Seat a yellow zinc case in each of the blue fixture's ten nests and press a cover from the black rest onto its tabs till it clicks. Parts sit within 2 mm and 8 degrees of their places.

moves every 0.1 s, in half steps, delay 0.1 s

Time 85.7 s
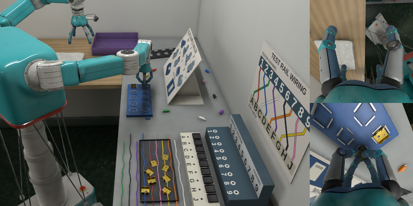C535 R490704591500600499494501600022t500483623i509500619m500518623r491500619e475638521 L407648607499600500572501431126t500573623i573500623m500427623r427500623e344605640

hold
hold
hold
hold
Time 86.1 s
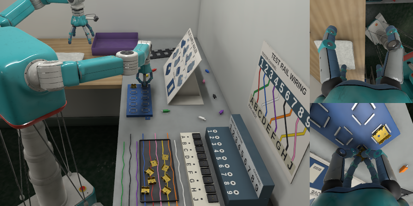C535 R490705591500600500494500600022t500483623i509500619m500518623r491500619e475638521 L407648607499600500572501431126t500573623i573500623m500427623r427500623e344605640

hold
R499502497
R501510498500498500500
R500510500
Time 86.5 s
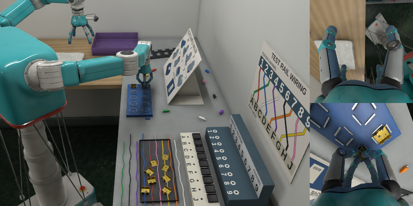C535 R491707591500600500493500600022t500483623i509500619m500518623r491500619e475639521 L407648607499600500572501431126t500573623i573500623m500427623r427500623e344605640

R498508499
R498506499
hold
R498500499
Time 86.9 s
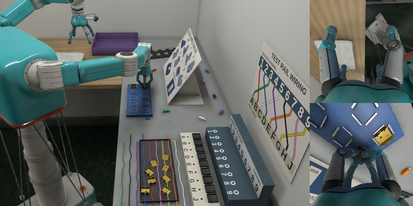C535 R491708591500600500493500600022t500483623i509500619m500518623r491500619e474640522 L407648607499600500572501431126t500573623i573500623m500427623r427500623e344605640

hold
hold
Rt500503499m500496499
Rt500499500m500499500
